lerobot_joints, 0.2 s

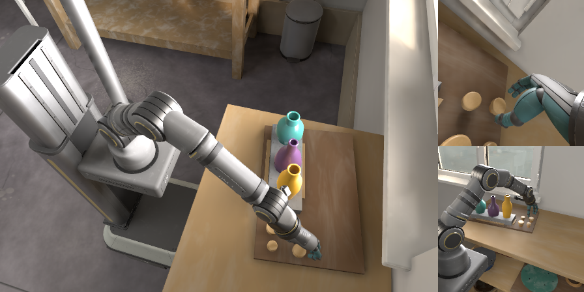R joints 20 39 4 82 -2 23 0, 617 -158 74, 0 0 -100, 96 -27 0, 50, tips 13 8 104, 17 71 106, 3 70 105. Torso joints 466. Base. Camera 498 -413 925, -18 50 -85, 96 28 -4
{"j1.pos": 20.4, "j2.pos": 38.6, "j3.pos": 4.1, "j4.pos": 81.9, "j5.pos": -2.5, "j6.pos": 22.8, "j7.pos": -0.3, "grip.pos": 62, "thumb_x.pos": 12.7, "thumb_y.pos": 8.0, "thumb_z.pos": 104.4, "index_x.pos": 17.3, "index_y.pos": 70.6, "index_z.pos": 105.6, "middle_x.pos": 3.2, "middle_y.pos": 70.5, "middle_z.pos": 105.4, "t1.pos": 466.3, "forward.pos": 0.0, "left.pos": 0.0, "turn_left.pos": 0.0}

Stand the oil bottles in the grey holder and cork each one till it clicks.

{"j1.pos": 20.1, "j2.pos": 39.6, "j3.pos": 3.5, "j4.pos": 81.1, "j5.pos": -2.7, "j6.pos": 22.6, "j7.pos": 0.2, "grip.pos": 63, "thumb_x.pos": 12.8, "thumb_y.pos": 7.4, "thumb_z.pos": 104.4, "index_x.pos": 17.3, "index_y.pos": 70.8, "index_z.pos": 105.6, "middle_x.pos": 3.2, "middle_y.pos": 70.4, "middle_z.pos": 105.4, "t1.pos": 466.3, "forward.pos": 0.0, "left.pos": 0.0, "turn_left.pos": 0.0}
